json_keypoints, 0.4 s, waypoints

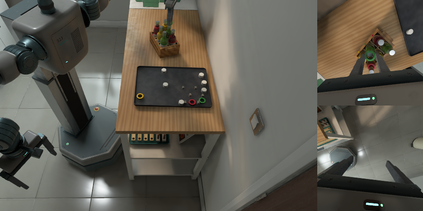R 414 -550 1151, 0 0 -100, 0 -100 0, 128. L 392 641 1070, 0 0 -100, 14 -99 0, 40. Base. Camera 903 -629 1941, -24 54 -80, 89 45 4
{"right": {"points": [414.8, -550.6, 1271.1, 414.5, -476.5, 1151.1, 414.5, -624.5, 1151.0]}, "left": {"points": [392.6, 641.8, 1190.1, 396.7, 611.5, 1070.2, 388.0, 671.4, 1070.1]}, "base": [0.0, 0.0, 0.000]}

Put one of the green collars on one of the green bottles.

{"right": {"points": [414.3, -550.6, 1271.1, 414.2, -476.4, 1151.2, 414.2, -624.4, 1151.1]}, "left": {"points": [392.7, 640.3, 1178.1, 396.2, 615.1, 1058.1, 388.9, 665.1, 1058.0]}}
